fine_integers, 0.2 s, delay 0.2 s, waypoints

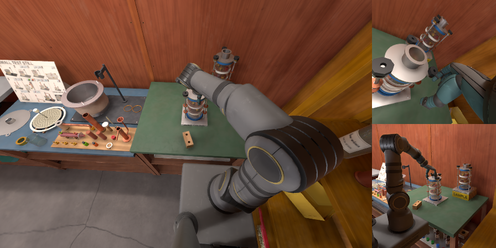R 433 102 229, 0 0 -100, 71 -70 0, 31, tips 13 7 104, 13 66 105, 5 36 62. Base. Camera 8 163 667, 54 3 -84, 6 -100 0
43254,10217,22943,-28984,-12117,-7,3123,1286,719,10422,1256,6580,10517,539,3623,6180,0,0,0

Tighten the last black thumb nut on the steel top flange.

43750,11374,22946,-28969,-12125,3,3388,1297,637,10375,1385,7145,10516,540,3647,6125,5,-9,-4
